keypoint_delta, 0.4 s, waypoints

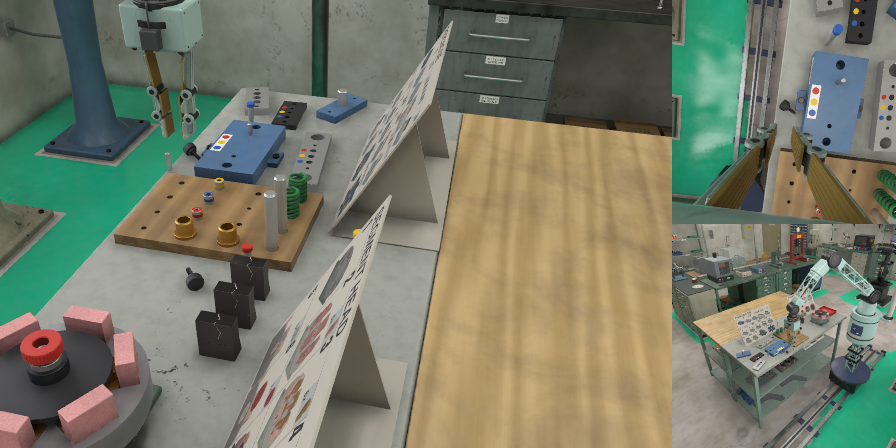R -296 571 1185, 2 100 2, 97 -1 -23, 30. Base. Camera 1515, 1 56 83, 100 -2 0

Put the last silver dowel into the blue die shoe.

R480512488496499495496500494 B500500500
